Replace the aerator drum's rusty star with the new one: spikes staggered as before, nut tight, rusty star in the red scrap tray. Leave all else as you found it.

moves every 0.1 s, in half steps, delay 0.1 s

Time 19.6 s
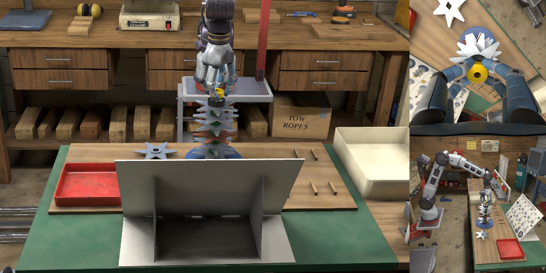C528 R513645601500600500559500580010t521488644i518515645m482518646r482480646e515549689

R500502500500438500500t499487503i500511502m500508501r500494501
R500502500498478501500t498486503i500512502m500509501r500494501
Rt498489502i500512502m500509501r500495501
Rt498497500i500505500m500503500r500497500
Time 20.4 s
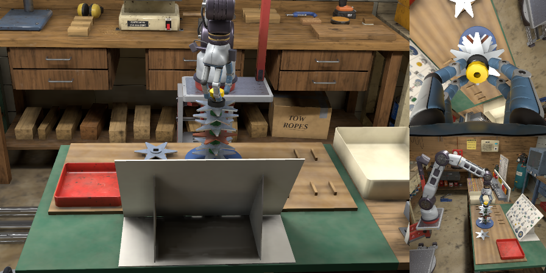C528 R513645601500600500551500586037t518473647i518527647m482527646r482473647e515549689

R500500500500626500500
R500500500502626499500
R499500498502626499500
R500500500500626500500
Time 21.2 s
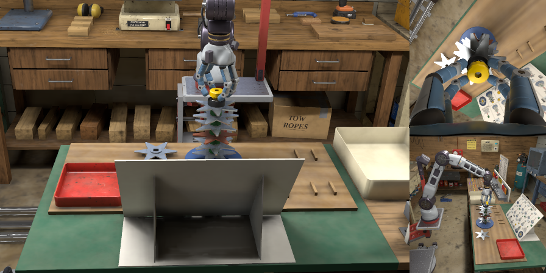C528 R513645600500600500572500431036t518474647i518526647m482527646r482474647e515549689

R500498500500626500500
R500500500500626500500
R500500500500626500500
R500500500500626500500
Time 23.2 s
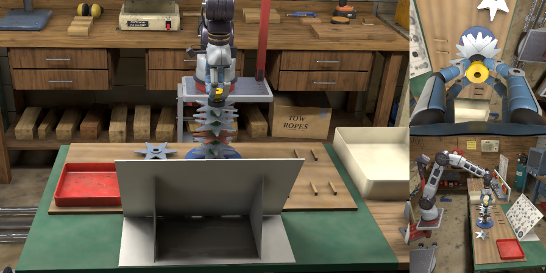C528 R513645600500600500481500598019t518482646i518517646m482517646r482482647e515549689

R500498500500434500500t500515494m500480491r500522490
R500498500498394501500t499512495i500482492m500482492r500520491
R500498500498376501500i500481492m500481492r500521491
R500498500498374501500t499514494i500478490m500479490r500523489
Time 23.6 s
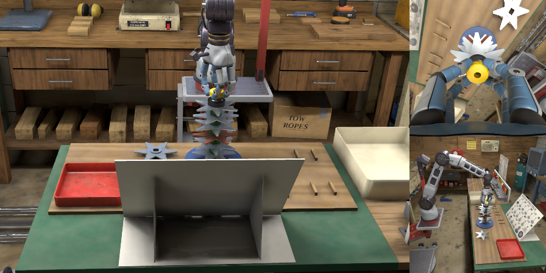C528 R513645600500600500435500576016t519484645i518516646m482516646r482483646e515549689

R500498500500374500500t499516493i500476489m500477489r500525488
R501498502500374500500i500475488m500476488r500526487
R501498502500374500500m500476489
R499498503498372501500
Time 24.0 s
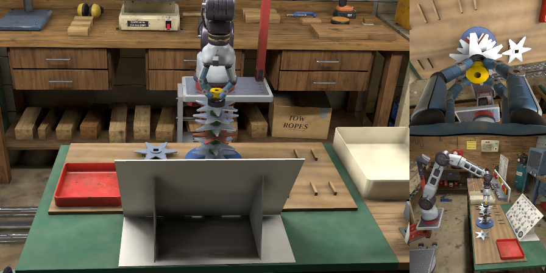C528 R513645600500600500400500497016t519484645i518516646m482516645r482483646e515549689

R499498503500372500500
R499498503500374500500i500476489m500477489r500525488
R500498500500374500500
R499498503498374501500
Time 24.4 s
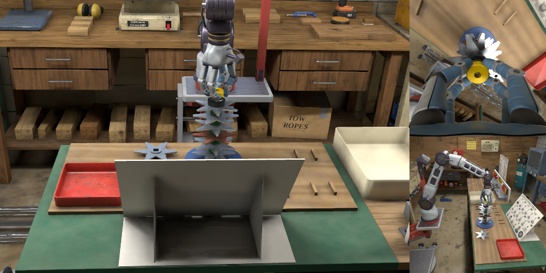C528 R513645600500600500440500420016t519485645i518517646m482516645r482483646e515549689

R499498503500374500500
R499498503500374500500
R500498500500372500500t499514494i501477489m501477490r501524489
R500498500498372501500
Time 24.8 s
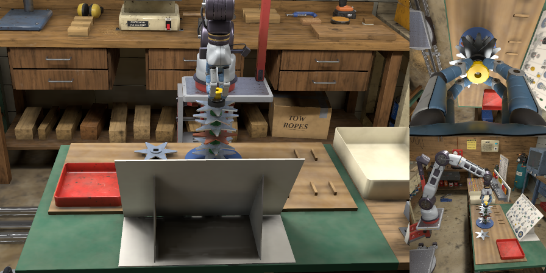C528 R513645600500600500525500403016t519485645i518517646m482516645r482484645e515549689

R498498501499374503500
R499498503499374503500i501477489m501478490r501523489
R500498500500374500500
R500498500500374500500
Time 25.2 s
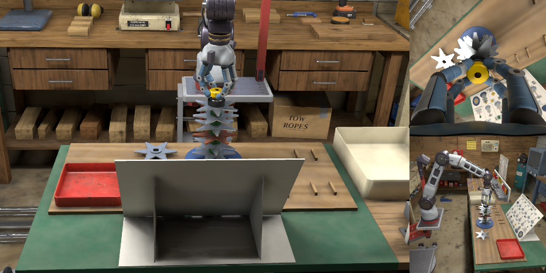C528 R513645600500600500592500460015t519485645i518517646m482516646r482483646e515549689

R498498501500374500500t499513494i501478489m501478490r501523489
R499498503498372501500
R499498503498374501500
R499498503498374501500t499508497i501486495m501486495r501514495
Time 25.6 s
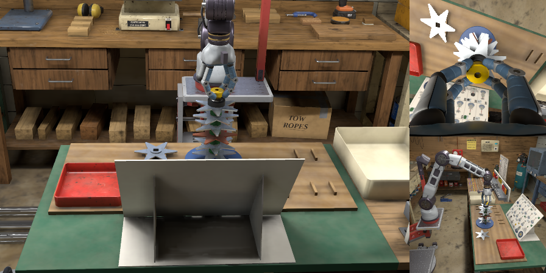C528 R513645600500600500583500556015t519485645i518516645m482516646r482483646e515549689

R498498501500374500500t500502499i500498499m500498499r500503499
R498498501500392500500t500499500i500501500m500501500r500500499
R500498500500438500500i500501500r500500499
R500498500498478501500m500501500
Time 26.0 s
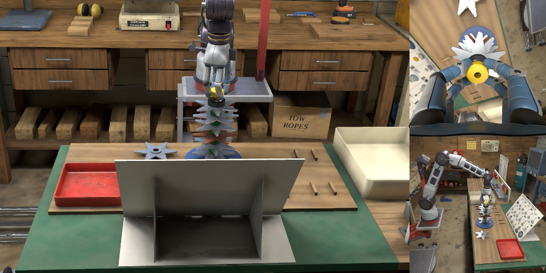C528 R513645600500600500528500596019t519483646i518518646m482518646r482481646e515549689

Rt500499500i500501500r500500499
R498500501500500500500t500496500i500504500m500504500r500497500
Rt499492500i500507500m500507500r500493500
Rt499491500i500507500m500508500r500492501
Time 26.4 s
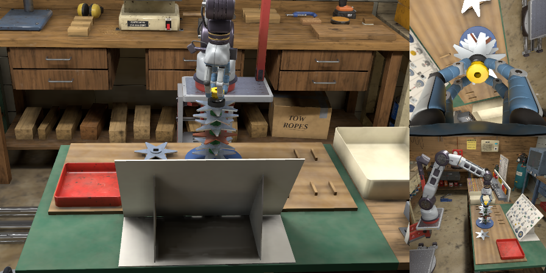C528 R513644600500600500524500597024t519480646i518521646m482520646r482479645e515549689

Rt499495501i500504501r500495501
R500500500500516500500m500502501r500499501
R500500500500560500500
R501500502500602500500m500499500
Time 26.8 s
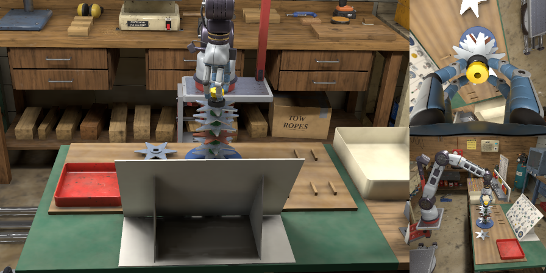C528 R513645600500600500533500595036t518474647i518526647m482527647r482473647e515549689

R503500501502622499500
R502500499502626499500
R499500498502626499500
R498500501500626500500
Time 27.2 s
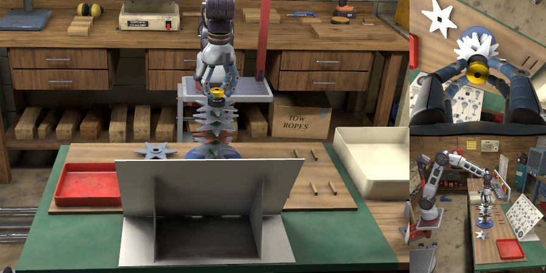C528 R513645600500600500593500537036t518474647i518526647m482526646r482474647e515549689

R500500500500626500500
R500500500500626500500
R500500500502626499500
R500500500502626499500
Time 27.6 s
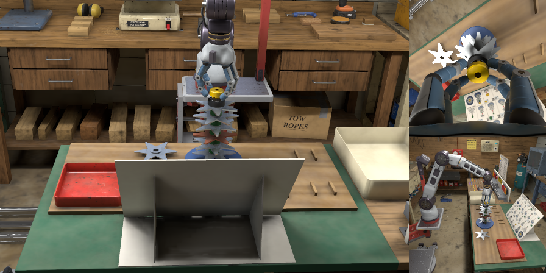C528 R513644601500600500581500441036t518474647i518526647m482526646r482474647e515549689

R500500500500626500500
R500500500500626500500
R500500500500626500500
R500500500500628500500
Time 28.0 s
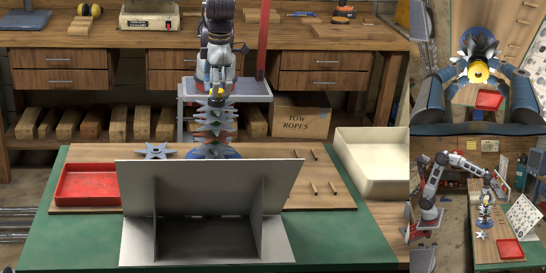C528 R513645600500600500505500400036t518474647i518526647m482526646r482474647e515549689

R500498500499626498500
R500500500499626498500
R500500500502626499500
R500500500502626499500
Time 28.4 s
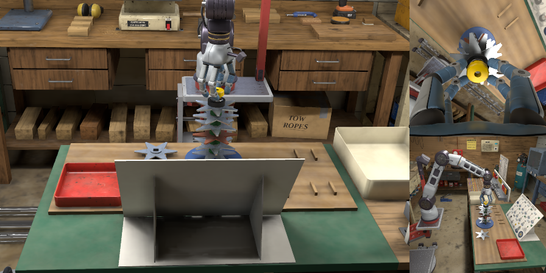C528 R513644601500600500425500434036t518474647i518526647m482526646r482474647e515549689

R500500500500626500500
R500500500500626500500
R500500500500626500500
R500500500500626500500
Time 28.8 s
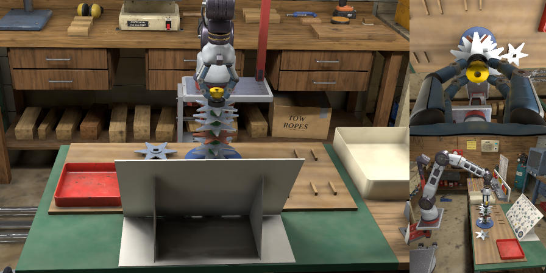C528 R513644600500600500400500507036t518474647i518526647m482526646r482474647e515549689

R500500500500626500500
R500500500502626499500t500503500i500497500m500498500r500503500
R500500500502628499500t500506500i500495500m500495500r500505500
R500500500500612500500i500495500m500491500r500505500
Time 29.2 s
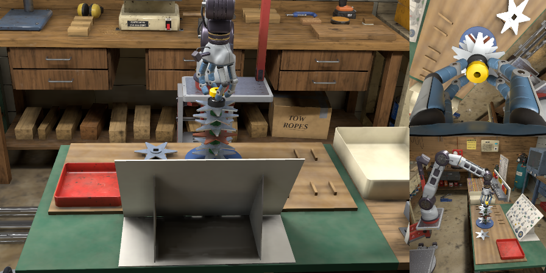C528 R513644601500600500443500582033t518475647i518525647m482525646r482475647e515549689

R500500500500566500500t500505500i500494500m500496500r500505500
R500500500500524500500t500505500i500494500m500495500r500505500
Rt500502499i500497499m500498499r500503499
Rt500511496i500485494m500483494r500516494
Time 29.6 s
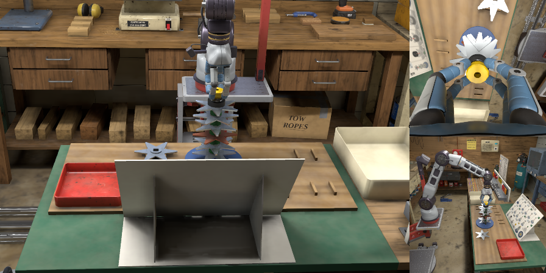C528 R513644600500600500481500598022t518481647i518519647m482519647r482480647e515549689

R500500500500484500500t500517492i500476488m500474488r500525488
R500500500500440500500t500517493r500525489
R500498500500398500500t500517493i500478490m500476489r500524489
R500498500498378501500t499515493i500480491m500478490r500522490
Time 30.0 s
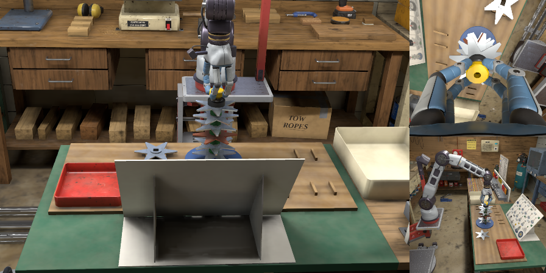C528 R513645600500600500455500589016t519483646i518516645m482516645r482483645e515549689

R500498500498374501500t499517492i500476489m500475488r500525488
R500498500500374500500t499519491i500474487m500473486r500528486
R500498500500374500500t499520490i500472486m500471485r500529485
R500498500500372500500r500528486
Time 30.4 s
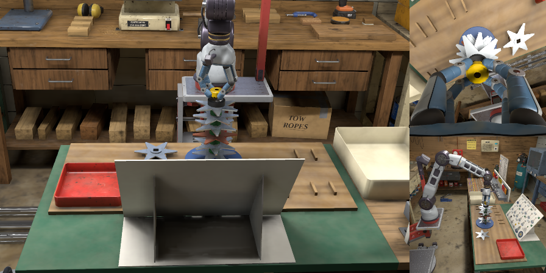C528 R513645600500600500401500511015t520484645i518516645m482515645r482484645e515549689

R500498500498372501500m500472485
R501498502500374500500t498519491i500473486
R501498502500374500500
R501498502500374500500
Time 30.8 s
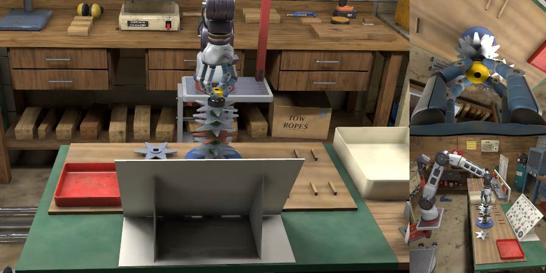C528 R513645600500600500430500429015t520484645i518516645m482515645r482484645e515549689

R501498502500374500500
R499498503500374500500
R499498503500372500500
R499498503500372500500
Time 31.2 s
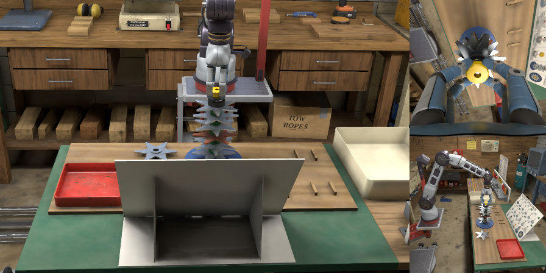C528 R513645600500600500501500400015t520484645i518516645m482515645r482484645e515549689

R499498503500374500500
R499498503500374500500
R499498503500374500500
R499498503500374500500
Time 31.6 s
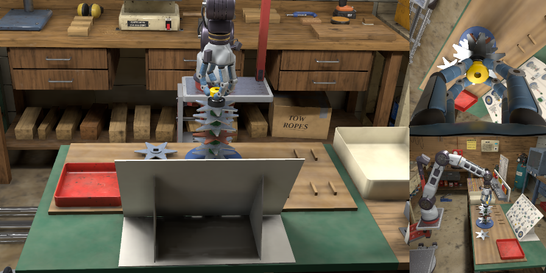C528 R513645600500600500579500439015t519484645i518516645m482515645r482484645e515549689

R499498503500374500500i501473486m501472485r501527486
R499498503500374500500i501473487m501472485r501527486
R499498503498372501500
R498498501498372501500i501473487m501472485r501527486
